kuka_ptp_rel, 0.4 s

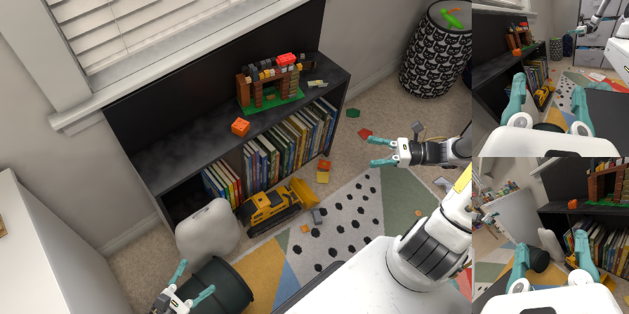R joints 82 36 18 125 -117 -85 -153, 330 -331 632, 69 72 -7, 72 -70 -7, 72. L joints 93 51 47 122 -145 -76 -161, 336 245 625, 28 -96 -7, -92 -24 -32, 72. Torso joints 266. Camera 64 267 1468, 48 -29 -83, -58 -81 -6

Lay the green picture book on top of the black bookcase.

R: PTP_REL {A1 -0.22, A2 0.12, A3 -0.19, A4 0.01, A5 0.07, A6 0.03, A7 -0.18}
L: PTP_REL {A1 -0.05, A2 0.27, A3 -0.19, A4 -0.18, A5 -0.22, A6 0.00, A7 -0.05}
SET_torso({t1 -2.3})
